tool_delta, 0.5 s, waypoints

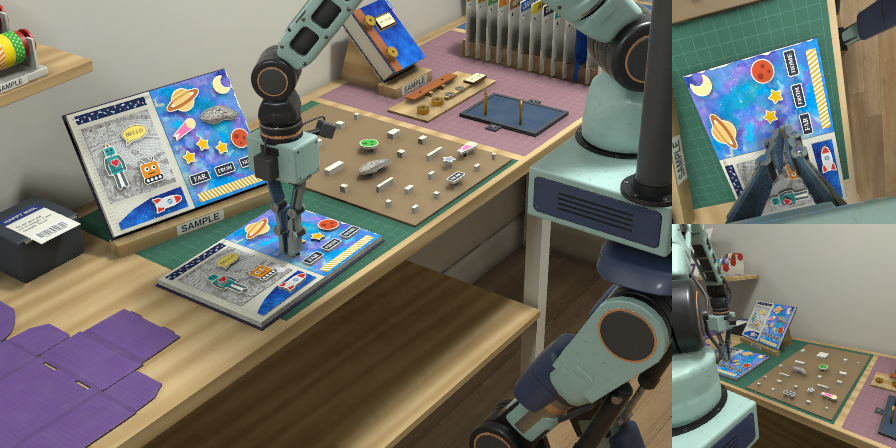R -110 879 1517, 1 100 0, 80 -1 -60, 5. Base. Camera 917, -2 49 87, 100 4 0

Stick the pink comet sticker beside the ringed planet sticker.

R551505465500501500525 B500500500
